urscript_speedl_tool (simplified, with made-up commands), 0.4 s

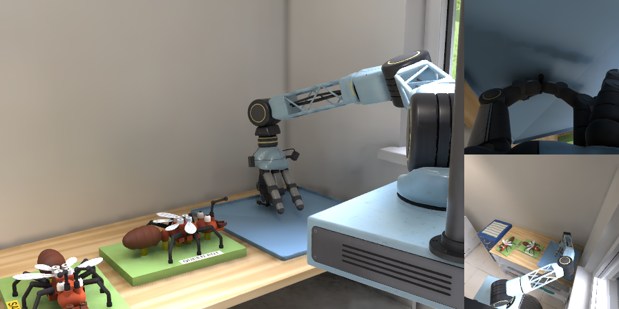R 109 559 1701, 5 99 -13, 38 -14 -92, 0, tips 0 -13 158, 30 121 161, 0 8 160, -30 118 162. Camera 1361, 0 23 97, 100 2 0

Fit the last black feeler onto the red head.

speedl(in_tool([-0.039, 0.065, -0.225, -0.04, 0.00, 0.03]), a=5)
rq_move(255)
set_thumb([0.000, 0.003, -0.001])
set_index([0.000, -0.002, 0.002])
set_middle([0.000, -0.003, -0.002])
set_ring([0.000, -0.007, 0.005])
